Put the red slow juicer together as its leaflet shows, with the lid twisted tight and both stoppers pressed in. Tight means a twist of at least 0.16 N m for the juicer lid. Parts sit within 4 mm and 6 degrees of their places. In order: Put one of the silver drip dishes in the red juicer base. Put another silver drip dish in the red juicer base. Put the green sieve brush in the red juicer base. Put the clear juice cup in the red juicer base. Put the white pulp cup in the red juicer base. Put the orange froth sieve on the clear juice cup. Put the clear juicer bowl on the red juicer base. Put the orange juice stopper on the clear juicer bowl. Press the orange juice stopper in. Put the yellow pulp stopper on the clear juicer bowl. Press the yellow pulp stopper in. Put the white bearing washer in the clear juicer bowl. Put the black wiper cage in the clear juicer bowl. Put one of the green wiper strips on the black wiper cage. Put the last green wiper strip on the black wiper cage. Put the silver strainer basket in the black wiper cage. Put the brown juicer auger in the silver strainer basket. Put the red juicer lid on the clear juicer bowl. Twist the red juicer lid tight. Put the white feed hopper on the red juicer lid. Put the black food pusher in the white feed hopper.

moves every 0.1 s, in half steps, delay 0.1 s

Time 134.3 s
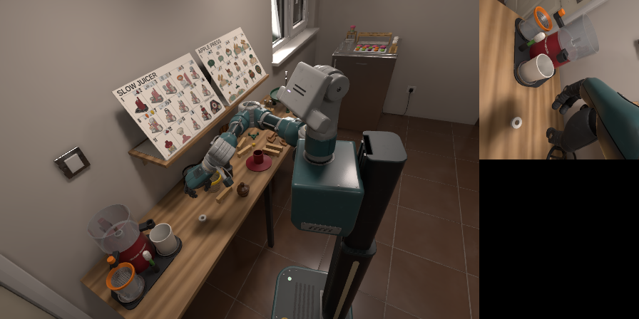C540 R446669414488594532408501462030t515524624i524569625m506569625r490540566l479539560e500632487

B486448499
B485446499
B485444499
B484443499
B484441498
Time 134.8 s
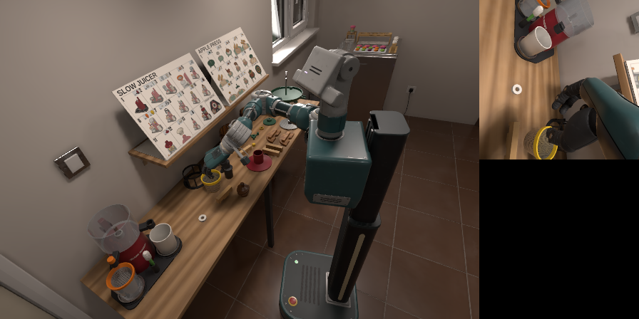C540 R461669439488594532408501462030t515524624i524569625m506569625r490540566l479539560e515632512

B483440498
B484439499
B483438499
B483438499
B483438499
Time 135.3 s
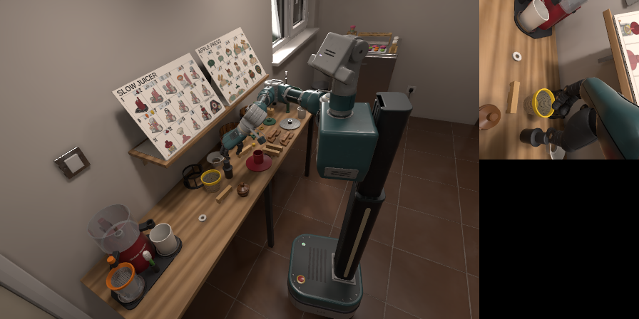C540 R477669468488594532407501462030t515524624i524569625m506569625r490540566l479539560e532632540

B484438499
B483438499
B483438498
B483439498
B484440498
